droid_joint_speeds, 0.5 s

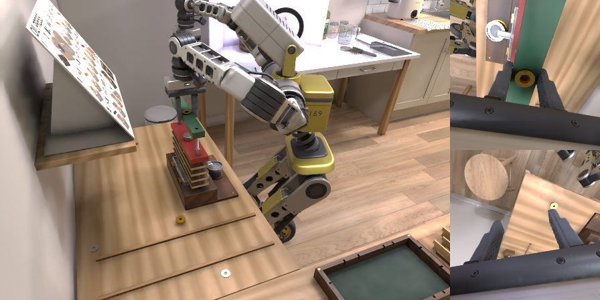R joints 135 42 -105 88 -58 106 -9, 421 -219 1098, 0 0 -100, -83 56 0, 67. L joints 146 51 -118 102 -54 101 -21, 375 248 1074, 0 0 -100, 93 38 0, 36. Torso joints 301. Base. Camera 258 1127 1539, 0 -83 -56, -100 -1 2

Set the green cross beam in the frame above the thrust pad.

[0.00, 0.00, 0.00, 0.00, 0.00, 0.00, 0.00, 0.40, -0.03, 0.03, -0.01, 0.06, -0.03, -0.04, 0.02, 0.77, 0.000, 0.000, 0.000, 0.000]
